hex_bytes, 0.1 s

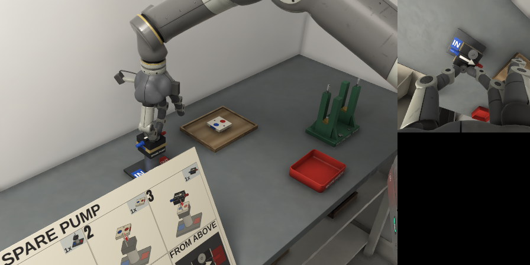R -95 652 941, 0 100 0, 32 0 95, 13, tips 0 -20 176, 30 109 170, 0 16 177, -30 107 170. Base. Camera 803, 2 57 82, 100 -3 0

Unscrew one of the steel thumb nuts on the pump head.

8077FD7FF800803556FFF800800800800800800800800800800800800800800800
